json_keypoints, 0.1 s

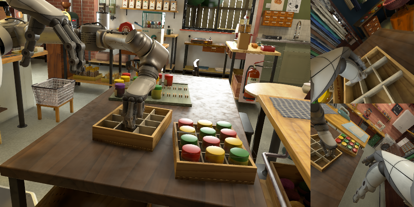R 617 -293 253, 0 0 -100, 100 0 0, 104, tips 9 -10 133, 25 112 135, 6 113 135, -11 113 131. L 737 -82 47, -1 -8 -100, 14 99 -8, 3, tips 17 -41 134, 25 -60 135, 7 -60 135, -11 -46 60. Base. Camera 938 -800 365, -17 93 -32, 98 20 6
{"right": {"points": [617.3, -292.9, 372.7, 555.1, -292.8, 252.8, 678.8, -292.7, 252.5], "thumb": [8.8, -10.0, 133.1], "index": [24.9, 112.3, 134.9], "middle": [6.5, 112.7, 135.3], "ring": [-11.4, 113.1, 131.3]}, "left": {"points": [738.4, -73.2, 166.7, 738.5, -70.9, 46.2, 735.2, -93.9, 48.0], "thumb": [16.9, -40.6, 134.1], "index": [25.0, -60.4, 135.4], "middle": [6.9, -59.7, 135.2], "ring": [-10.8, -46.4, 59.9]}, "base": [0.0, 0.0, 0.000]}

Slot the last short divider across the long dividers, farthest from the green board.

{"right": {"points": [616.9, -292.9, 372.8, 554.9, -292.8, 253.0, 678.6, -292.8, 252.7], "thumb": [8.8, -9.9, 133.1], "index": [24.9, 112.2, 134.9], "ring": [-11.4, 113.0, 131.4]}, "left": {"points": [736.8, -68.0, 194.5, 737.9, -58.9, 73.4, 732.8, -95.6, 76.4], "thumb": [15.9, -31.6, 134.0], "index": [25.0, -68.4, 135.5], "middle": [6.9, -68.6, 135.2], "ring": [-10.8, -44.4, 64.9]}}
